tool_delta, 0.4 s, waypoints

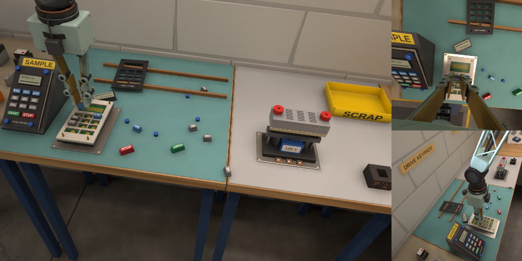R -288 571 696, 2 100 0, 99 -2 -15, 21. Camera 669, 5 70 71, 100 -6 0

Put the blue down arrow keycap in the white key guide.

R496482509502500497494
